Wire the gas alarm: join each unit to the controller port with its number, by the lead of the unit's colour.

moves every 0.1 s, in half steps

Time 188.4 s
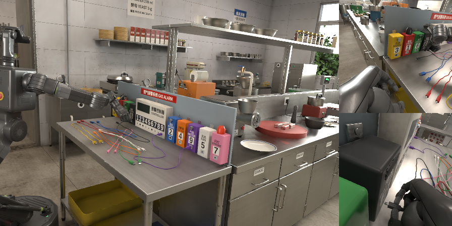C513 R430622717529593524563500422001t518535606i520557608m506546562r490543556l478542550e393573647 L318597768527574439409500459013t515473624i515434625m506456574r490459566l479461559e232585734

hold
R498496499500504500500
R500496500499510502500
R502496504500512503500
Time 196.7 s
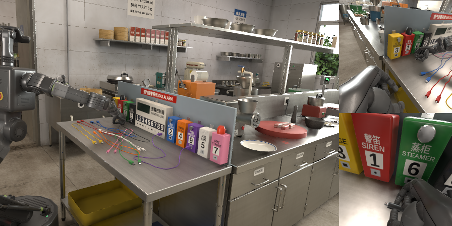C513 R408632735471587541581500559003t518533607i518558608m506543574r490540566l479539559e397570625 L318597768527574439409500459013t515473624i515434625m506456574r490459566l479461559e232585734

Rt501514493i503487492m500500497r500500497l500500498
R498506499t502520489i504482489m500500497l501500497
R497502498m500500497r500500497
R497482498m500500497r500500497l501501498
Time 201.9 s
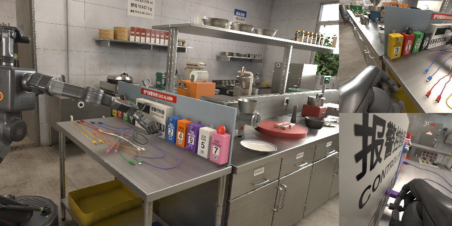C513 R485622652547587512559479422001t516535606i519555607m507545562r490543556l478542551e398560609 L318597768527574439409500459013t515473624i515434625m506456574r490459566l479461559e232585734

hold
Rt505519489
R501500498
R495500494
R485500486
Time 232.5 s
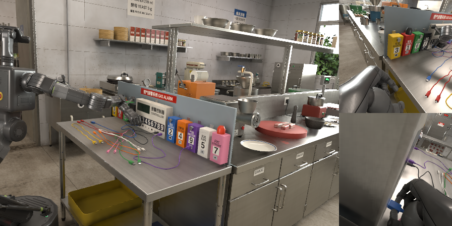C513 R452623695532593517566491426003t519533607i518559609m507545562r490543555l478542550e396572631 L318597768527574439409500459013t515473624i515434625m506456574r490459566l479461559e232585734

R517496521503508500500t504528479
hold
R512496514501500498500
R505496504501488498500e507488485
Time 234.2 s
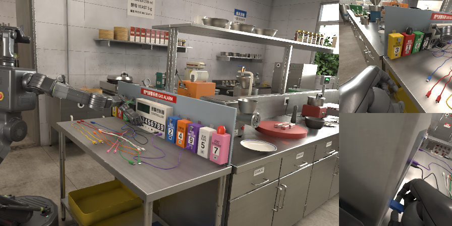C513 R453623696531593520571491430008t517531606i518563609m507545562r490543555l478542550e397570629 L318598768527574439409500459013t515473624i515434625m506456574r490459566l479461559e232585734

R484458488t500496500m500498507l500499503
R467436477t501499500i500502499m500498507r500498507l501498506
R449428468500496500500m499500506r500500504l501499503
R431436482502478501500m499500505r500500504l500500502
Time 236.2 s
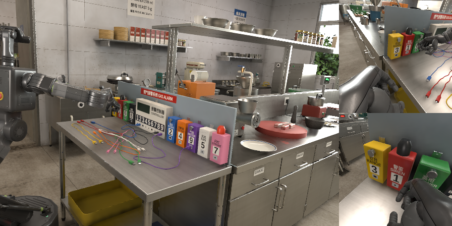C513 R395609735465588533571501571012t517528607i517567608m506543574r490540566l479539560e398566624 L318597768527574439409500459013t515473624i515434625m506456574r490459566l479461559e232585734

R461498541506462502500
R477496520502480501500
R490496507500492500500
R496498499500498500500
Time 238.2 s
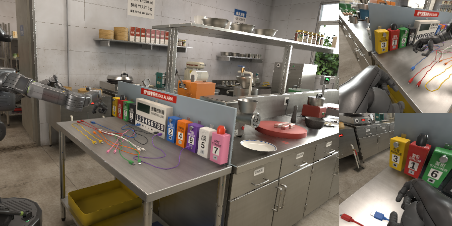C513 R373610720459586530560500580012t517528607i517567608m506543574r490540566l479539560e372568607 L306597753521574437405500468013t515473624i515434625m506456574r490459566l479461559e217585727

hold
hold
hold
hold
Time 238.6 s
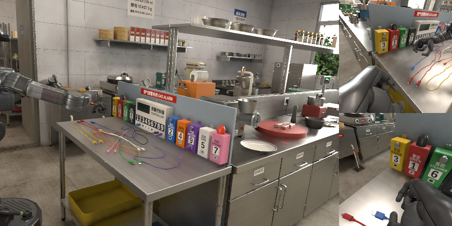C513 R373610720460586530560500580012t517528607i517567608m506543574r490540566l479539560e372568607 L306598753522574437405500467013t515473624i515434625m506456574r490459566l479461559e217585727

hold
hold
R488518506t500499500
R477542513
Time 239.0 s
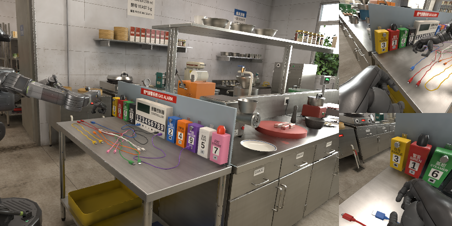C513 R372610720460586530560500580012t517528607i517567608m506543574r490540566l479539560e372568607 L306597752522574437405500468013t515473624i515434625m506456574r490459566l479461559e217585727

R465568523
R464576528501502498500
R466574524
R473564515
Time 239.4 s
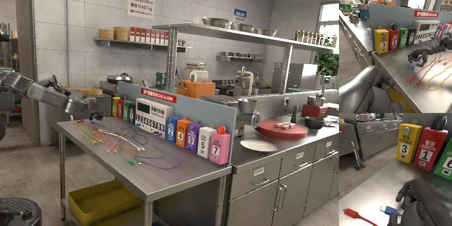C513 R366626725460586531561500580012t517527607i517567608m506543574r490540566l479539560e370575612 L306597753522574437405500467013t515473624i515434625m506456574r490459566l479461559e217585727

R485548506
R490538503
R496520502
hold
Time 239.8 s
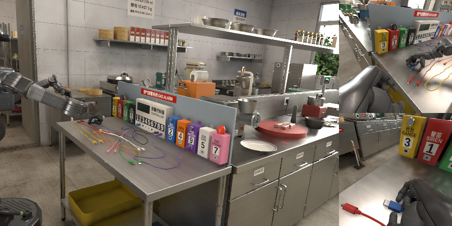C513 R364632726460586531561500579013t518527606i517567608m506543574r490540566l479539560e368579614 L306597752522574437405500468013t515473624i515434625m506456574r490459566l479461559e217585727

R498504499498500499500
Rt499500500
hold
Rm501501501
Rt499505500i500495500
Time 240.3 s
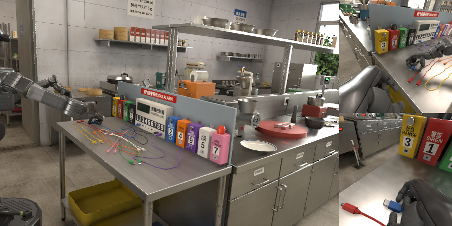C513 R364632726460587530561500579013t518527606i518567607m506543574r490540566l479539560e368579614 L305597752522574437405500467013t515473624i515434625m506456574r490459566l479461559e217585727

hold
hold
Ri500496500m499500500
Rt499503500i500496501
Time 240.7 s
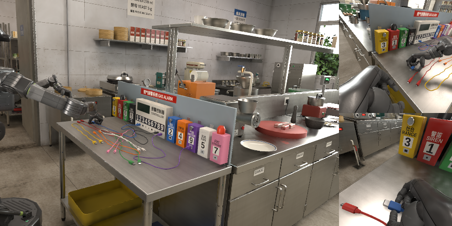C513 R364632726460587530561500579007t518531606i518561607m507544574r490540566l479539560e368579614 L305597752522574437405500467013t515473624i515434625m506456574r490459566l479461559e217585727

Rt499503500i500496500
Rt500503498i501496498
Rt501513493i503488493m500500497r500500498l500500498
Rt502521488i504481487r500500497
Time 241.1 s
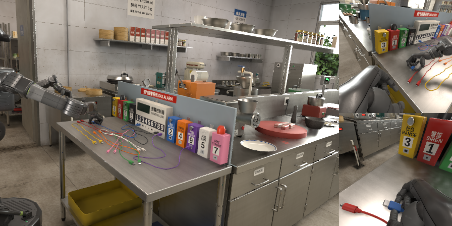C513 R365632726461587531561500579004t519532606i519559607m506544573r490540566l479539559e368579614 L306597753522574437405500468013t515473624i515434625m506456574r490459566l479461559e217585727

Rt502524486i504478485m500500497r500500497l501500497
Rm500500497r500500497
Rm500500497r500500497l501501497
Ri505478485m500500497r500500497
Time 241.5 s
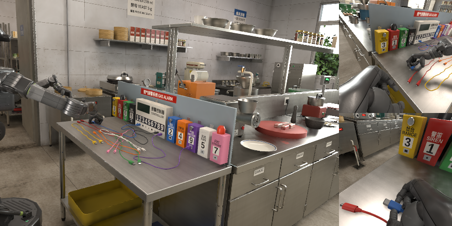C513 R364632727461587531561499579003t519533607i518559607m506544569r491540562l480539556e368579614 L305597753522574437405500468013t515473624i515434625m506456574r490459566l479461559e217585727

R498504496t501524484m500500497r500500497l500500498
Rm500500497r500500497l500500498
hold
R498492496m500500497r499501498l500501498
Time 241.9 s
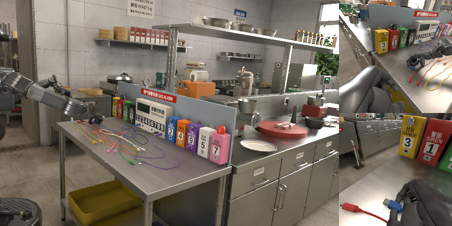C513 R364632727461587531561499579003t519533607i518559608m506544565r491540558l479540553e368579614 L305597753522574437405500467013t515473624i515434625m506456574r490459566l479461559e217585727

R498470496
R503444492500504500500
R514420485500512500500t501521487i504480487m500501499r500501499l500501499
R529426469498526499500t500517490i503483490m500501498r500501498l500501498e514462468
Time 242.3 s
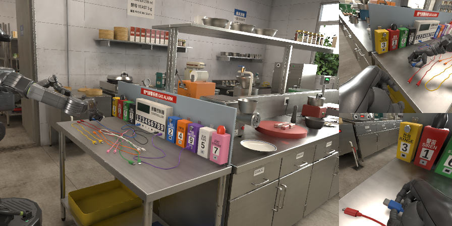C513 R366624725461587532563500578003t519533607i518559608m506544563r490541557l479541552e369576612 L306597753522574437405500468013t515473624i515434625m506456574r490459566l479461559e217585727

R549446449497542500500t500512493i503487493
R564472436497554500500r500502499l500501499
R571488431497558500500
R571496431496560499500i494488493m500500501l500500501
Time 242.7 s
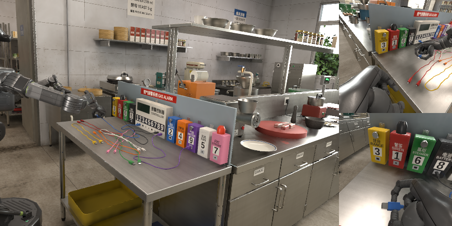C513 R377617715473587541584501554003t517533607i528557608m506545561r490543555l478542550e371571602 L306597752522574437405500468013t515473624i515434625m506456574r490459566l479461559e217585727

R569498430496560499500t503513493
R568498431497560500500t504515492i497485491
R570498432497560500500t503517490i503483489
R570498432496560499500t502515492i503486492
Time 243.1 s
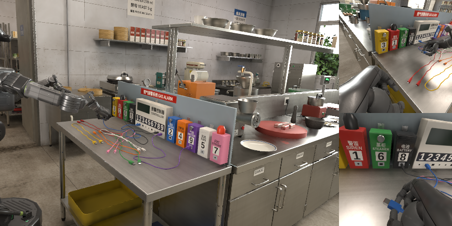C513 R392617702490588546598502518004t519533607i518559609m506545562r490543555l478542551e371568596 L306597753522574437405500468013t515473624i515434625m506456574r490459566l479461559e217585727

R570498432496558499500t502517490i503484490
R570498432496560499500t502515492i503486491
R570498435496558499500t502514492i503486492e502494501
R570498435496560499500t501514493i503487493
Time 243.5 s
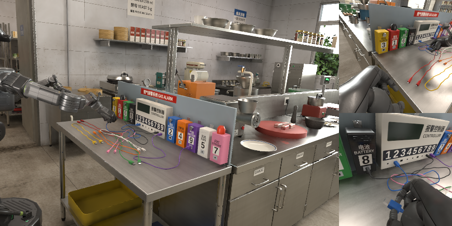C513 R406618689508589544598502479004t519533607i518559608m506545562r490543555l478542551e371568595 L306597753522574437405500468013t515473624i515434625m506456574r490459566l479461559e217585727

R570496435496560499500t501513493i503488493
R568498434496560499500t501512494i502488493
R569496437496558499500t502515492i499485490
R561498444497552498500t502514493i499486491
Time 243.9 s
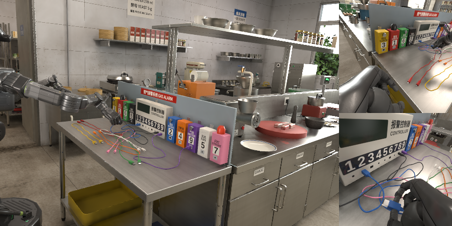C513 R419618678522590537585501447004t519533607i521559609m506545562r490543555l478542551e371568597 L306597753522574437405500467013t515473624i515434625m506456574r490459566l479461559e217585727

R549496457498540499500t502512494i501487493
R529498472498526499500t502514493i502487492
Rt502512494
R501498496
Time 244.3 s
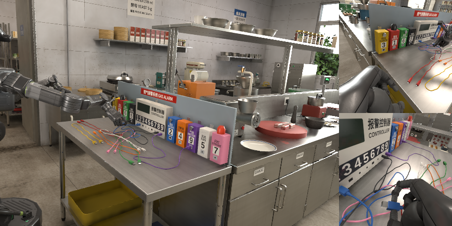C513 R428618670531591529569500428004t518532607i527557609m506545562r490543555l478542551e371570600 L306597753522574437405500468013t515473624i515434625m506456574r490459566l479461559e217585727

R496496499500500500500t504514493i494487491
hold
hold
R498498499t503513493i502489494
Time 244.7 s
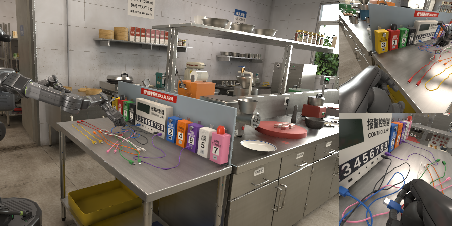C513 R428617670531591529569500428004t520533607i518558608m506545562r490543555l478542551e371570600 L306597753522574437405500468013t515473624i515434625m506456574r490459566l479461559e217585727

hold
B500495499
B500486497
B499474495
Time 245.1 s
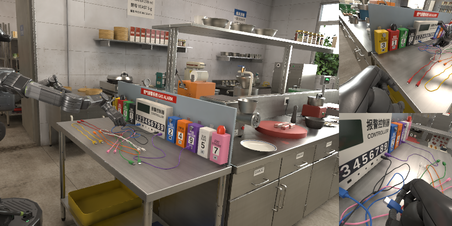C513 R429617670531591529569499428004t521533607i518558608m506545562r490543555l478542551e373570598 L306597752522574437405500468013t515473624i515434625m506456574r490459566l479461559e219585726

B499464494
B498455492
B498449490
B498443489
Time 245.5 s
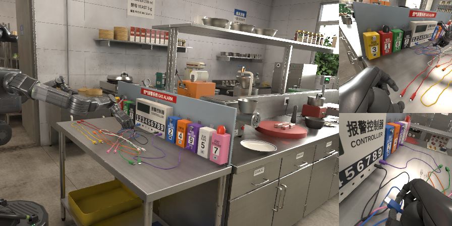C513 R446618656531591528568500426004t521533607i518558608m506545562r490543555l478542551e387570587 L326597742520574436405500470013t515473624i515434625m506456574r490459566l479461559e236585718

B499441489
B498439489
Rt499513494 B498440489
B498442489
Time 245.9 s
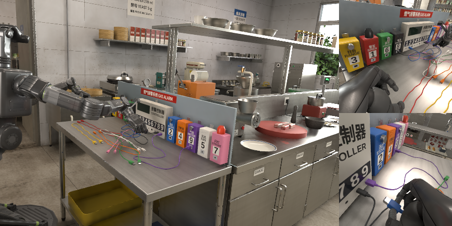C513 R469618638532591527565500424004t521533607i518558608m506545562r490543555l478542551e408570570 L352598727518574436404500473013t515473624i515434625m506456574r490459566l479461559e261585706

B498447490
B498453491
B499460493
B500469494
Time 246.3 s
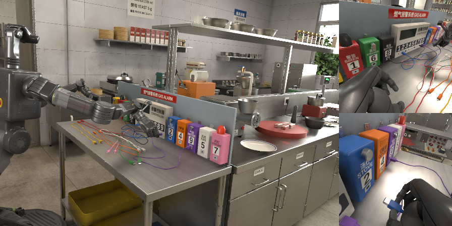C513 R487618622533591527563500422004t520533607i518558608m506545562r490543555l478542551e424569556 L372597714516574435403500476013t515473624i515434625m506456574r490459566l479461559e281585696

B500480496
B500491498
hold
hold
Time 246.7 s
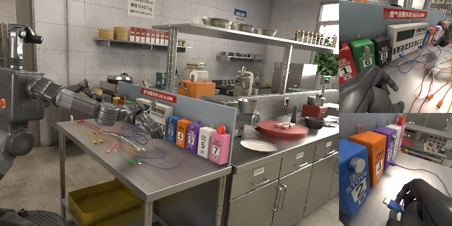C513 R492618618533591526563500422004t520533607i518558608m506545562r490543555l478542551e428570553 L377597711516574435403500476013t515473624i515434625m506456574r490459566l479461559e286585694

hold
hold
hold
hold
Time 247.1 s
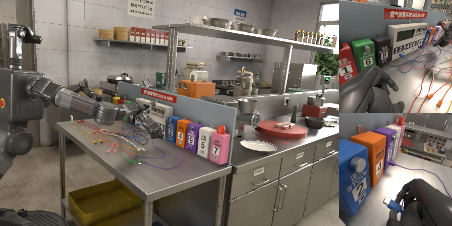C513 R492618618533591526563500422004t520533607i518558608m506545562r490543555l478542551e428570553 L377597711516574435403500476013t515473624i515434625m506456574r490459566l479461559e286585694

hold
hold
hold
L498498499
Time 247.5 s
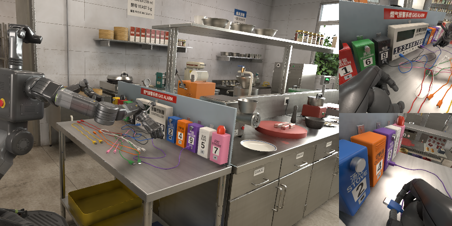C513 R492618618533591526563500422004t520533607i518558608m506545562r490543555l478542551e428570553 L377597711516574435403500476013t515473624i515434625m506456574r490459566l479461559e286585694

hold
hold
R504502505494496501500
R510506510489492504500
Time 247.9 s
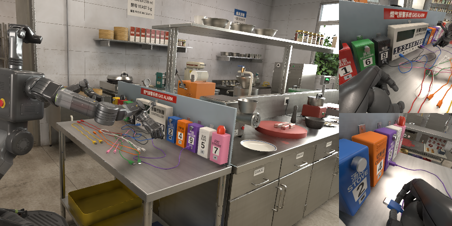C513 R492618618533591526563499422004t520533607i518558608m506545562r490543555l478542551e428570553 L377597711516574435403500476013t515473624i515434625m506456574r490459566l479461559e286585694

R521512519481488505500
R527514524478486506500
R529516528481486505500
R529510528486490505500
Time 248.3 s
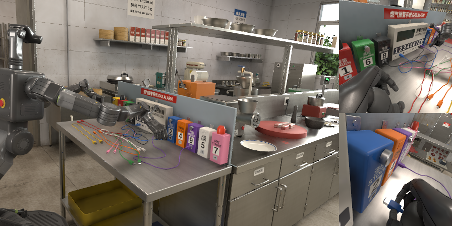C513 R497621622527595516570493429004t520533607i518558608m506545562r490543555l478542551e429573562 L377598711516574435403500476013t515473624i515434625m506456574r490459566l479461559e286585694

R526504522
R519500517
R511498509500500497500
hold
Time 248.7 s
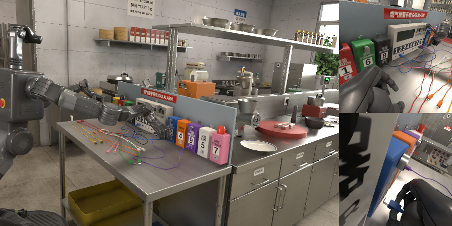C513 R501623626526596514571491430004t520533607i518558608m506545562r490543555l478542551e429574569 L377597711516574435403500476013t515473624i515434625m506456574r490459566l479461559e286585694

hold
R497496500i502488493
hold
hold
hold
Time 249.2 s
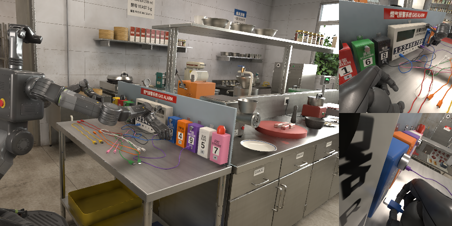C513 R501623626526595514571491430004t520533607i518558608m506545562r490543555l478542551e429574569 L377598711516574435403500476013t515473624i515434625m506456574r490459566l479461559e286585694

hold
hold
R500496500500498500500
R502496501499498502500
R505496504
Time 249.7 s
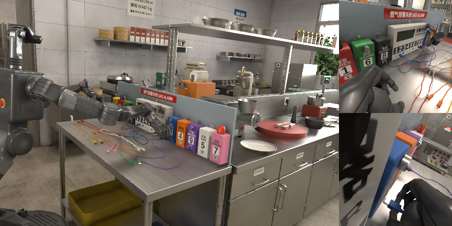C513 R502623626526596514572491431004t520533607i518558608m506545562r490543555l478542551e429574569 L377597711516574435403500476013t515473624i515434625m506456574r490459566l479461559e286585694

R505496506
R505496506
R505496506
hold
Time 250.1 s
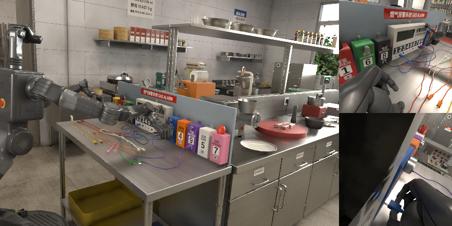C513 R503623627525596513572491431004t519533607i518558608m506545562r490543555l478542551e429574572 L377597711516574435403500476013t515473624i515434625m506456574r490459566l479461559e286585694

Rt500515492i503486491
Rt501517490i504484489
Rt501520489i504482488
Rt502522487i505480486
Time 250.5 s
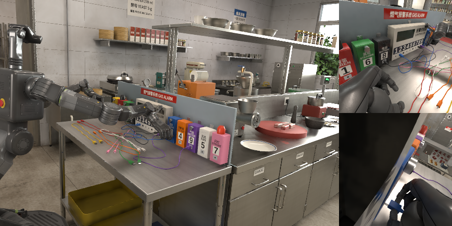C513 R503623627525596514572491431004t519533607i518558608m506545562r490543555l478542551e429574572 L377597711516574435403500476013t515473624i515434625m506456574r490459566l479461559e286585694

Rt503528481i506475480
R499498502501502498500i506475479
R500498503t503529480i506474479
R500496503
